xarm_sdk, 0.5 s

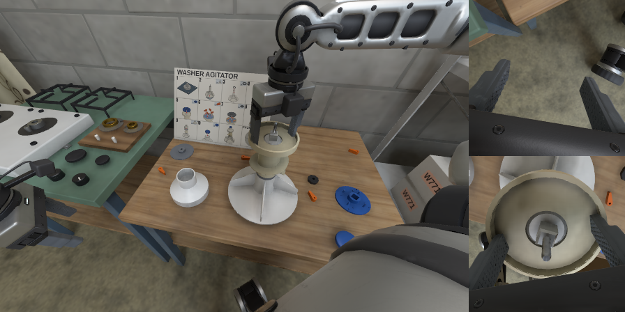R 359 -267 260, 0 0 -100, -11 -99 0, 91. L 421 216 132, 6 -25 -97, -97 -24 0, 78. Base. Camera 113 -37 515, 63 -32 -71, -45 -89 0
right.set_servo_cartesian([358.9, -267.1, 259.6, -179.8, 0.1, -6.1])
right.set_gripper_position(705)
left.set_servo_cartesian([421.3, 215.8, 132.0, 179.9, -15.0, -76.2])
left.set_gripper_position(606)
base.move(0.0, 0.0, 0.0)

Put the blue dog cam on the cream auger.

right.set_servo_cartesian([359.1, -267.0, 260.5, -180.0, 0.6, -6.1])
right.set_gripper_position(496)
left.set_servo_cartesian([421.2, 215.9, 132.2, 179.9, -15.0, -76.2])
